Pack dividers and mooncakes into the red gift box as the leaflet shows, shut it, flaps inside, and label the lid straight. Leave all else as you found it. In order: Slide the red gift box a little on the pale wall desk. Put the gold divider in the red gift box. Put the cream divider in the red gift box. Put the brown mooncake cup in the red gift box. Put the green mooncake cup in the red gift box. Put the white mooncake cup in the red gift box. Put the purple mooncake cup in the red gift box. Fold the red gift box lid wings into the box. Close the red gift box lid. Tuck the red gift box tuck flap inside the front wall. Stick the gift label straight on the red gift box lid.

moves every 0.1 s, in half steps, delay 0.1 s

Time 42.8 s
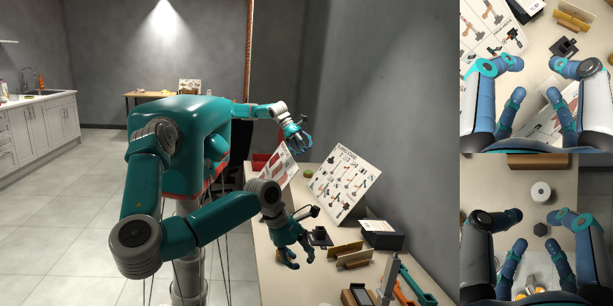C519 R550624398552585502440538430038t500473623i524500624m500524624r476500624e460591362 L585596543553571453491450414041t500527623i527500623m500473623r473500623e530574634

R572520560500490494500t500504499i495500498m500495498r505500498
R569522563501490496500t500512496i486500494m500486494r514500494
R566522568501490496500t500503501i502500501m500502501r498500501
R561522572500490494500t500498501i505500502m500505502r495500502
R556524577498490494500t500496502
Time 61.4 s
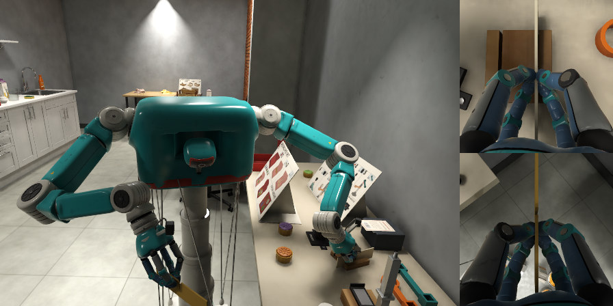C519 R470624374550577459413545480000t500493622i507500623m500507622r492500623e377600419 L613665453560576523575455453000t500507622i507500622m500493623r492500622e609590500

Ri468497473r533497471
Ri468496473r533497471
Ri468496473r533497471
Ri468496473r533497471
Ri468496473r533497471 L499498502
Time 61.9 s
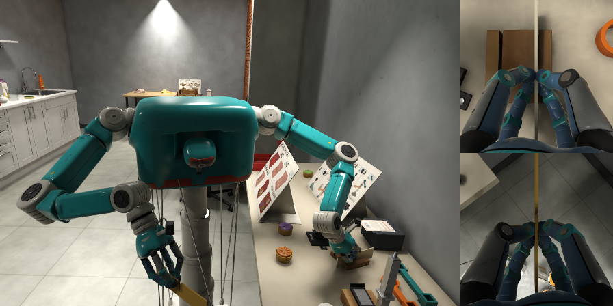C519 R470624374550577459413545480000t500493622i507500623m500507622r492500623e377600419 L613665453560576523575455453000t500507622i507500622m500493623r492500622e609590500

R510480494500494500500i468496473r533497471 L499490502
R531450477500482500500i468496474r533497471 L499476502
R549430466500474500500i468496474r533497471 L500462500
R553424465500470500500i468496474r533497471 L500454500
R551422464498470499500i468496474r533497471 L498440499
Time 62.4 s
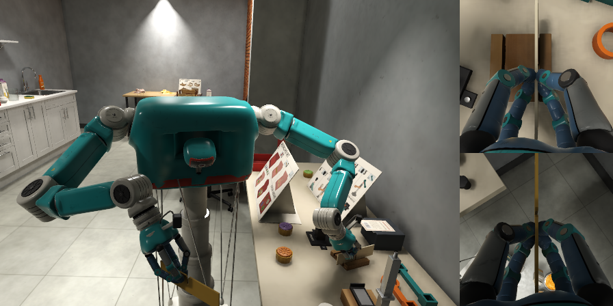C519 R476615370554577465416545470000t500493622i507500623m500507622r492500623e383594413 L612660454560577523575455453000t500507622i507500622m500493623r492500622e610588501

R549422466498472499500i468496473r533497471 L494430498500504500500
R549422464500472500500i468496473r533497471 L486430490500512500500
R551422464500472500500i468496474r533497471 L474440481500520500500
R540440474498478499500i468496474r533497471 L464452474500528500500
R518470488i468496474r533497471 L456458470500534500500e501474475
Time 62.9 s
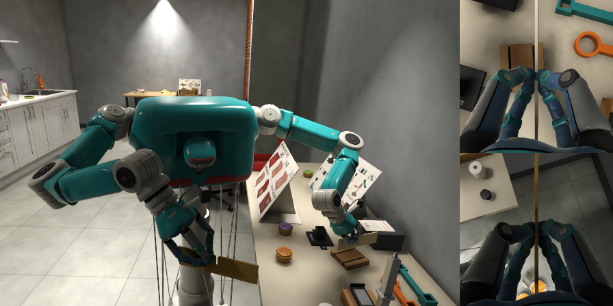C519 R490595360561577481427546449000t500493622i507500623m500507622r492500623e399578404 L609644451562577517571454446000t500507622i507500622m500493623r492500622e612580501

Ri468496474r533496471 L454462471500536500500e500468471
R498496501i468496474r533496471 L453460468500536500500
R499496502500500500500i468496474r533496471 L455462469499536502500
Ri468496474r533496471 L455464469499536502500
Ri468496474r533496471 L456462470500534500500
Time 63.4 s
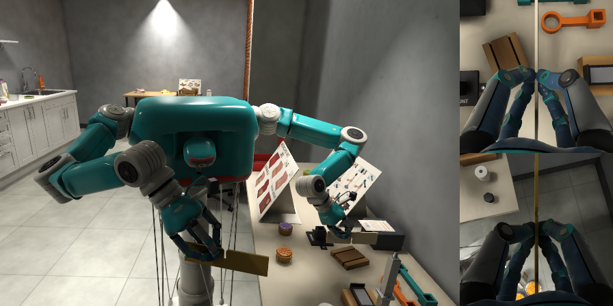C519 R493591358562577484430545445000t500493622i507500623m500507622r492500623e403575404 L596633441564577494547454424000t500507622i507500622m500493623r492500622e612573494

Ri468496474r533496471 L455462469500536500500
Ri468496474r533496471 L455462469500536500500
Ri468496474r533496471 L456462470500536500500
Ri468496474r533496471 L456462470499536502500
Ri468496474r533496471 L455462469499536502500
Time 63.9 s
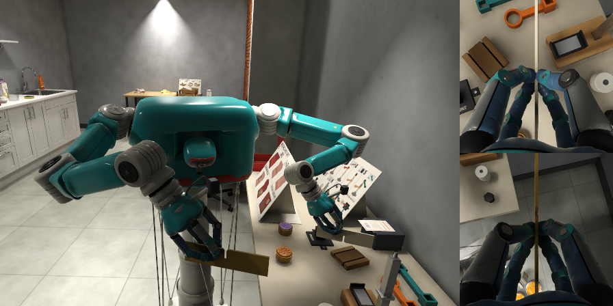C519 R493591358562577484430545445000t500493622i507500623m500507622r492500623e403575404 L584623432558576473519455413000t500507622i507500622m500493623r492500622e611570488

Ri468496474r533496471 L455460469500536500500
Ri468496474r533496471 L456460470498536499500
Ri468496474r533496471 L457462468498536501500
Ri468496474r533496471 L457462468499536502500
Ri468496474r533496471 L456462470500536500500e493472481
